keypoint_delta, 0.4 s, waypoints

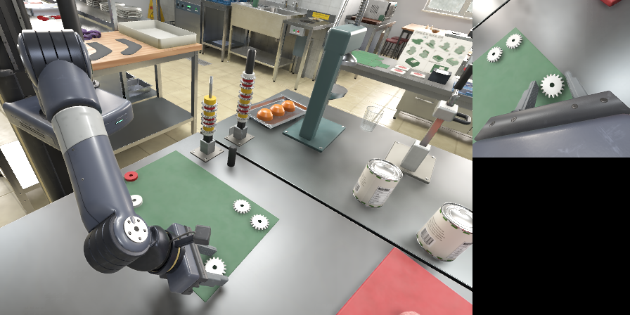R 13 495 279, 65 71 28, 39 0 -92, 57. Base. Camera 512, 7 61 79, 99 -11 0

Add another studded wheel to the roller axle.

R500500500505500487494500513 B500500500
